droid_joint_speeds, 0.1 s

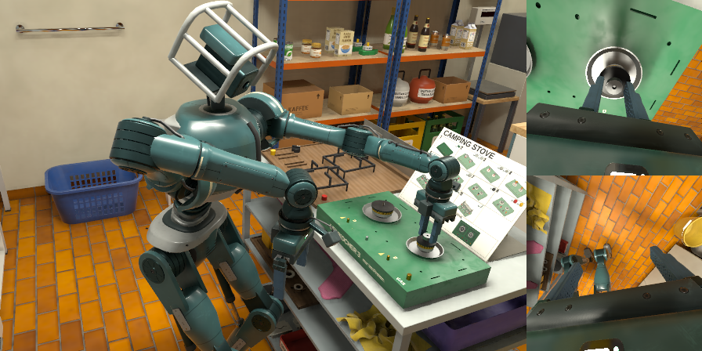R joints -23 130 23 115 -58 71 -144, 389 -304 1036, 0 0 -100, 0 -100 0, 110. L joints 82 17 -71 49 74 -97 80, 617 169 936, 0 0 -100, 77 -64 0, 33. Torso joints 374. Base. Camera 653 -1040 1662, -37 81 -45, 90 44 4

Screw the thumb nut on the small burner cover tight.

[0.00, 0.00, 0.00, 0.00, 0.00, 0.00, 0.00, 0.00, -0.03, 0.00, 0.10, 0.02, -0.08, -0.04, 2.02, 0.70, 0.001, 0.000, 0.000, 0.00]
